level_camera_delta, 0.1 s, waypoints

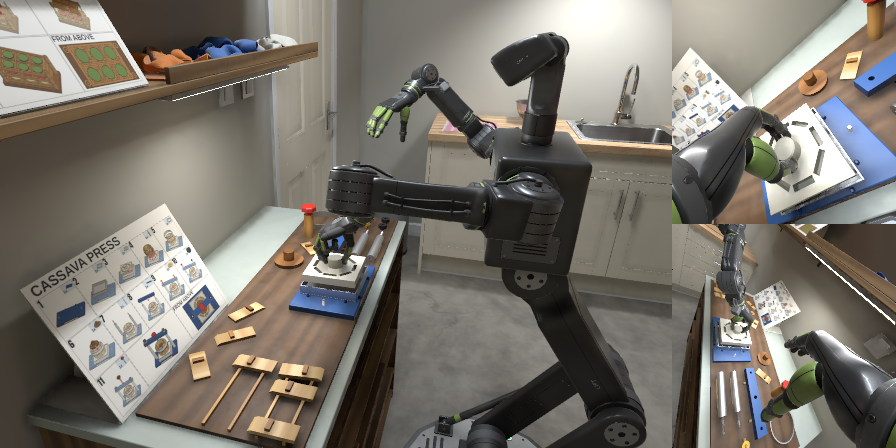R 163 339 1419, -21 96 -17, -75 -27 -60, 96, tips 15 -12 123, 21 106 124, 4 106 125, -13 107 122, -28 104 102. L 2 596 1123, 0 100 0, 96 0 -27, 32, tips 15 -23 124, 24 -69 125, 6 -70 125, -10 -42 56, -22 -42 51. Base. Camera 699, 0 40 91, 100 0 0

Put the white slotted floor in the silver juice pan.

R500500500500500500500t500500500i500500500 L500502500500501499485t503466487i498516496m499518493r499501501l501501501 B500501499
